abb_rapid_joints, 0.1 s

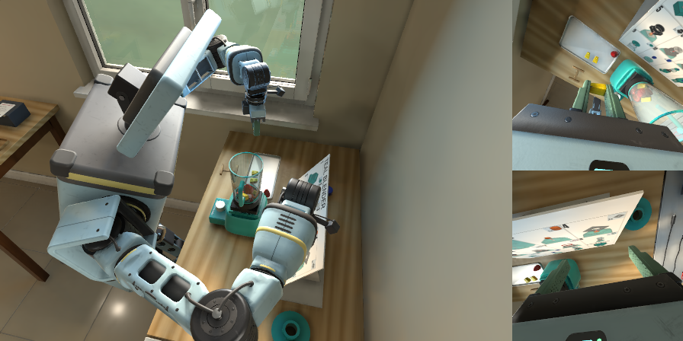R joints 127 44 -98 108 -79 89 -105, 470 -198 250, 1 1 -100, -20 -98 -1, 108. L joints 127 53 -84 123 107 -100 -104, 390 227 299, 1 0 -100, 9 -100 0, 26. Torso joints 449. Base. Camera 337 -618 1005, 4 68 -74, 100 -5 1
T_ROB_R: MoveAbsJ [127.3,43.7,-97.6,107.5,-78.5,89.3,-105.2], vmax, fine, tool0;
T_ROB_R: g_MoveTo 107.7;
T_ROB_L: MoveAbsJ [126.6,53.5,-84.4,122.7,106.6,-99.8,-104.0], vmax, fine, tool0;
T_ROB_L: g_MoveTo 26.2;
Set_torso [449.1];
Set_base [0.0,0.0,0.0];

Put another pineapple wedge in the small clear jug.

T_ROB_L: MoveAbsJ [130.7,46.1,-83.6,121.0,111.6,-100.1,-97.6], vmax, fine, tool0;
T_ROB_L: g_MoveTo 23.4;
Set_base [0.1,0.0,0.0];
